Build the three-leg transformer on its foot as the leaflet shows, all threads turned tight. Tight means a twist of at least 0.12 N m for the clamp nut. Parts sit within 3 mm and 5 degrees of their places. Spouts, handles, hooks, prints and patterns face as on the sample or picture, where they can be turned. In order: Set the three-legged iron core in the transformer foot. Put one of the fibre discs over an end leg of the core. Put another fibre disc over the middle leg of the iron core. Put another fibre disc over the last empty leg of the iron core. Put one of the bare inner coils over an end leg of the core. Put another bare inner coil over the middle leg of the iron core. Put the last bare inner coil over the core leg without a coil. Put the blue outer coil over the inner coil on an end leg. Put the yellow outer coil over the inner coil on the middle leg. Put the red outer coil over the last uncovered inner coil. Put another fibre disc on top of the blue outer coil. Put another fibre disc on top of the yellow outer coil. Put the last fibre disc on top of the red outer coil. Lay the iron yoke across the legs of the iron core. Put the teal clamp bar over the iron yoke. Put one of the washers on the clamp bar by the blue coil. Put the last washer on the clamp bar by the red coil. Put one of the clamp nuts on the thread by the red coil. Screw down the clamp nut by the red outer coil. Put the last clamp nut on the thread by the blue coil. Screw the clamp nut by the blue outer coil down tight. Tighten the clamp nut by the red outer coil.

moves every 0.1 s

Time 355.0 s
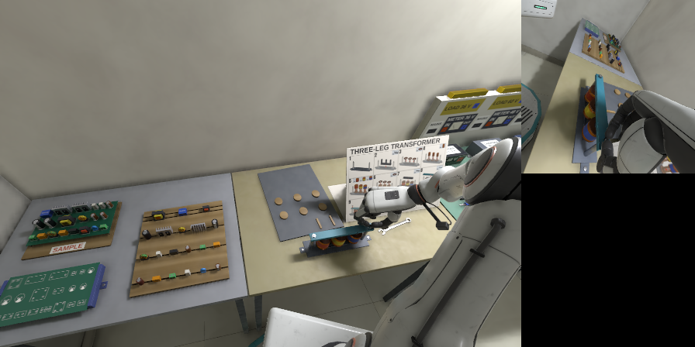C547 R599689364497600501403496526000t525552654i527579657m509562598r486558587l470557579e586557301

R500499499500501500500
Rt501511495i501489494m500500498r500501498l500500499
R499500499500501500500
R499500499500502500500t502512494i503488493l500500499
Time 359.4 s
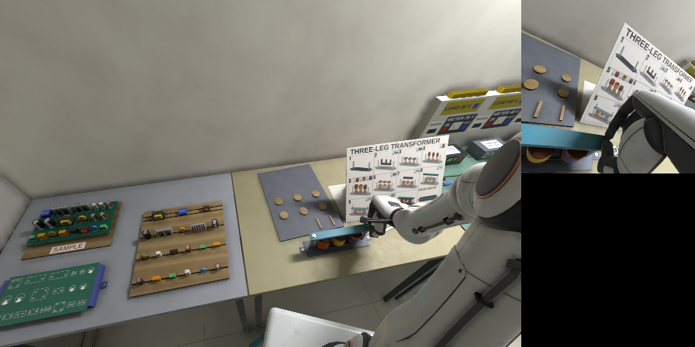C547 R601689364500600503524497597000t523552655i526578657m510564589r486562580l469559572e567538283

hold
hold
R500500499500506500500
R500500499500511500500
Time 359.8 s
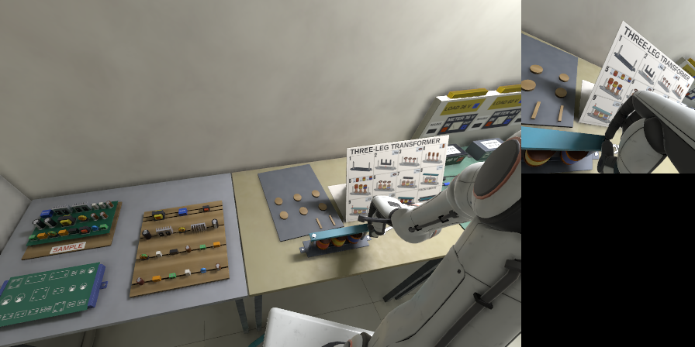C547 R601689364501600503529497596000t524552655i526578657m510564589r486562580l469559572e567538283

R499500499500508500500
hold
hold
R500500499500505500500
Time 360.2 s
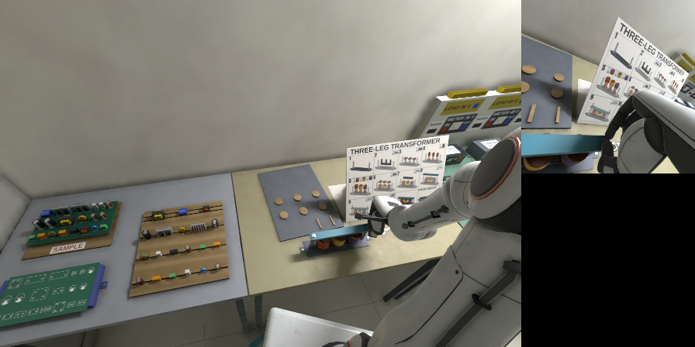C547 R601689364501600503534497594000t523552655i526578657m510564589r486562580l469559572e565538283

R500500499500509500500t507525484i504480487
R500500499500507500500
R500500499500503500500
hold
